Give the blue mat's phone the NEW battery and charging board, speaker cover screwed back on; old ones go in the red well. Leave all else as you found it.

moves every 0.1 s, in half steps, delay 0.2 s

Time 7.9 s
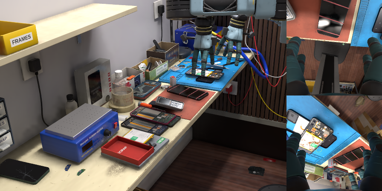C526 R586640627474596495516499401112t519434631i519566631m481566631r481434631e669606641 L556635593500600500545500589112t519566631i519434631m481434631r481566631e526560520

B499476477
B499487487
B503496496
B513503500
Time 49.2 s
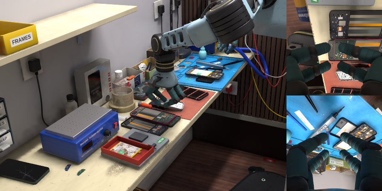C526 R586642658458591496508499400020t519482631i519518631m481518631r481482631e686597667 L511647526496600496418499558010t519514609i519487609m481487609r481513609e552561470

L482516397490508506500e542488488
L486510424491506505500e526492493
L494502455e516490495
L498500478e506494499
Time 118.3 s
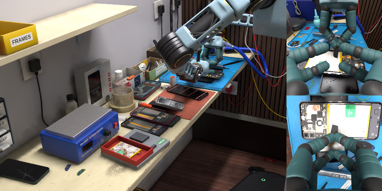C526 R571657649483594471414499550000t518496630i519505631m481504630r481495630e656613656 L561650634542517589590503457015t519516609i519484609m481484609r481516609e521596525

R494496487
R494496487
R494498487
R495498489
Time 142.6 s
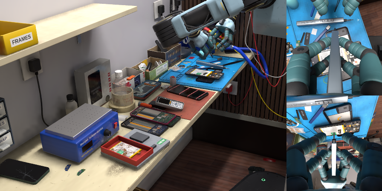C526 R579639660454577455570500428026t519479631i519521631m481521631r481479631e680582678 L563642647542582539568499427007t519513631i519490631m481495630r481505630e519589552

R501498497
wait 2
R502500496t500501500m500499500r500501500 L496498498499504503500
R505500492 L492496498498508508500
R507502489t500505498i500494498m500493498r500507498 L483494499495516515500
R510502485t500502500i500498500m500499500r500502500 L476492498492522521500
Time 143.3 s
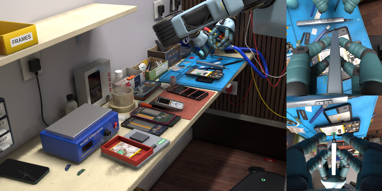C526 R579638660454577455570500428026t519479631i519521631m481520631r481479631e680582678 L563642647542582538568499426007t519513631i519490631m481495630r481505630e519588552

R513504483t500504499i500494499m500494498r500507498 L470492497490526525500
R514504480t500500501i500500501m500501501r500499501 L466492497489530528500
R515506479t500503499i500496499m500495499r500505499 L466492497490530530500
R513504478t500499501i500501501m500502501r500497501 L466492497490532530500
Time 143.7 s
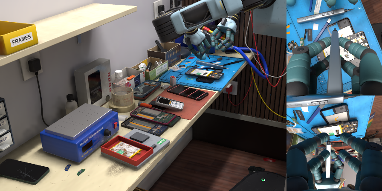C526 R581639658454577455570500428018t519483630i519517630m481516630r481484630e681582677 L559641646536588529558503418007t519513631i519490631m481495630r481505630e519585556

R510506478500504500500 L466492495489532532500
R506506475499510503500i500502501 L465492496489532532500
R498508471499520503500 L465492496489530532500
R488508465499530503500 L465492496488530531500
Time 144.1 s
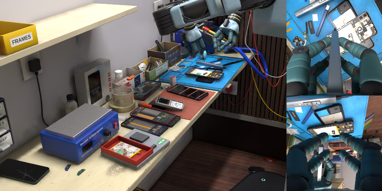C526 R583640655454577456569500428018t519482631i519517631m481517631r481483631e683582677 L553640646525595518541507409007t519513631i519490631m481495630r481505630e519581561

R481510460499538503500 L466492495488530531500
R477512455499544505500 L465492496488532531500
R475510455499546505500 L465492496490532530500
R475510455497548507500 L466494495490530530500
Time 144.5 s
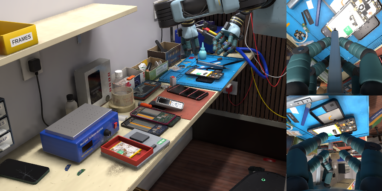C526 R580642650446576464555500417019t519482631i519518631m481517631r481482631e685582676 L546639646510599509523507403007t519513631i519490631m481495630r481505630e520576566

R472510454497548507500 L467496496490528530500
R470510455497548507500e482554478 L472502496491526527500
R470510455499548505500e478564471 L478512499494520520500
R471510457500548507500e475570463 L486522497496514512500
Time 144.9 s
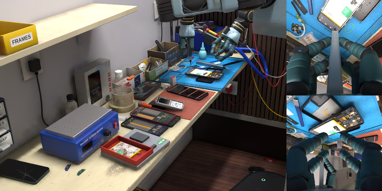C526 R576644643436574479531500405019t519482631i519518631m481518631r481482631e685587674 L540638645494600503505503400007t519513631i519490631m481495630r481505630e521573570

R472512458500546507500 L493524497
R474518464499542505500 L498520497499504503500
R481530472500532504500
R490544480501522502500 L501506497
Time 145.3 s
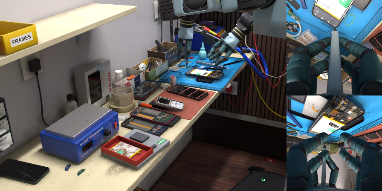C526 R571646637430571496506500400019t519482631i519518631m481518631r481482631e681598668 L538642645487599501497500400007t519513631i519490631m481495630r481505630e522572572

R495550489501512502500
R499548491 Lt500485493i500525486
R501540495
R503532498
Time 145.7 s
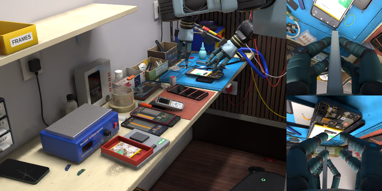C526 R568653634429570505493500400019t519482631i519518631m481518631r481482631e678606661 L538643645487599501496500400007t519513631i519490631m481495630r481505630e523573572

R503522498
R503522498 L499500498
hold
Rt501499500
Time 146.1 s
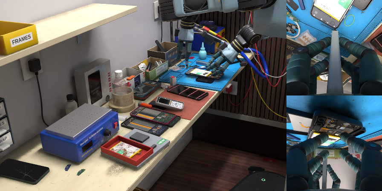C526 R569656634428570505493500400019t518483631i519517631m481518631r481482631e678608660 L538643645487599501496500400007t519513631i519490631m481495630r481505630e523573572

hold
Ri500502501
Rt502500501
R503520501
Ri500503502
hold
Rt503499501 L498498501
hold
Ri500503502
hold
Ri500504502
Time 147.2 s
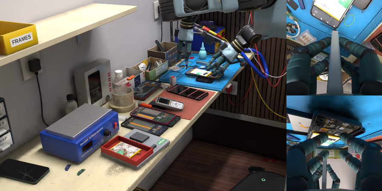C526 R569656634428570505493501400019t518482631i519517631m481518631r481482631e678608660 L538643645487599501496500400007t519513631i519490631m481495630r481505630e523573573

Rt503499501 L500500500
hold
Rt504499502 L500502500
Ri500505502 L500506500
L501510502501500502500
L501514502
Rt504498501 L501516502502500503500
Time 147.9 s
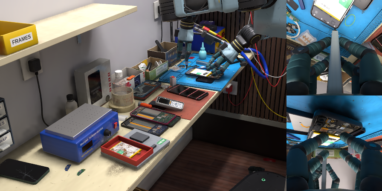C526 R569656634428570506493501400019t518483631i519518631m481518631r481482631e678608660 L538643645487599501496500400007t519513631i519490631m481495630r481505630e523573573

L500514500
L500510500
Rt504497501
hold
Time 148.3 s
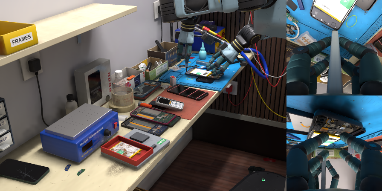C526 R569656634428570506493501400019t518483631i519518631m481518631r481482631e678608660 L538646646485599502496501400007t519513631i519490631m481495630r481505630e524574573

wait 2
L499502498
Rt504497500 L499504498
Ri500505501 L499508498
L500510500
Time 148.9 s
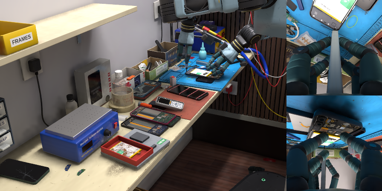C526 R569656634428570506493501400019t518483631i519518631m481518631r481482631e678608660 L538646645485599502496501400007t519513631i519490631m481495630r481505630e524575573

Rt504497501 L500510500
L500510500
L499510498
Rt504497502
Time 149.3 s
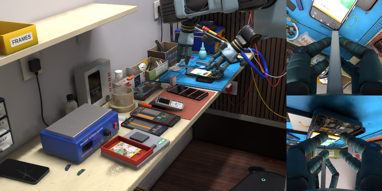C526 R568656634428569506493501400019t519482630i519518631m481518631r481482631e678608660 L538647645485599502496502400007t519513631i519490631m481495630r481505630e524575573

Ri500506502
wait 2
L500508500
Rt503496502 L500506500
L500500500
Ri500505502 L500496500
L499492498
Ri500504501 L499490498
Rt503495502
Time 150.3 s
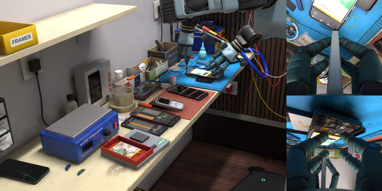C526 R568656634428569506493502400020t519483631i519519631m481518631r481482631e678608660 L538647645485599502496501400007t519513631i519490631m481495630r481505630e524575573

hold
hold
hold
L499502503498498501500
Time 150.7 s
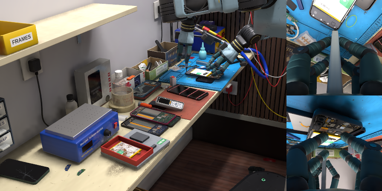C526 R568656634428569506493501400020t519483631i519519631m481518631r481482631e678608660 L538646645485599502496501400007t519513631i519490631m481495630r481505630e523574573

hold
L501504502498500501500
Ri500503501
Rt503494502 L500504500
L500502500
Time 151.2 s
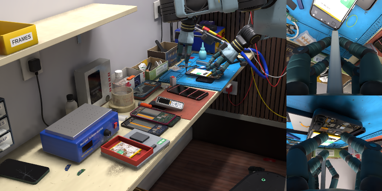C526 R568656634428569506493501400020t519483631i519519631m481518631r481482631e678608659 L538646646485599501497501400007t519513631i519490631m481495630r481505630e524574574

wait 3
L502500499
L502502499
L502506499
L500510500
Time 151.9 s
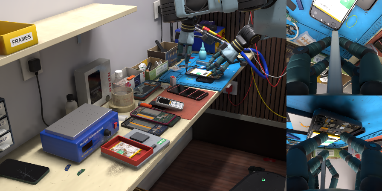C526 R568656634428569506493501400020t519482631i519518631m481518631r481482631e678608659 L538646646485599501496501400007t519513631i519490631m481495630r481505630e524574574

Rt503494501i500503500 L500514500
hold
hold
Rt503495502i500503501
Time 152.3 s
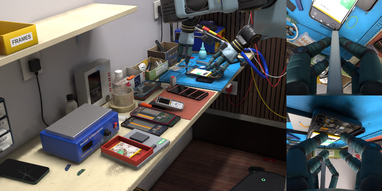C526 R568656634428569506493501400020t519482631i519518631m481518631r481482631e678608659 L538647646485599501496501400007t519513630i519490631m481495630r481505630e524575574

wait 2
L499510498498476501500
L499510494498448501500
L500512488498410501500
L502512485500382500500
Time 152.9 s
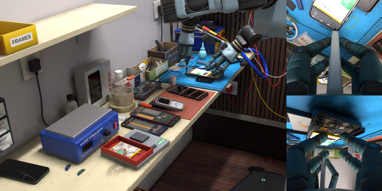C526 R568656634428569506493502400020t519481631i519518631m481518631r481482631e678608659 L538647645485599500502501400007t518513630i519490631m481495630r481505630e524575574

L507510484501362502500
Rt503496502 L510510485498354501500
L512510488498352501500
L514510492498352501500
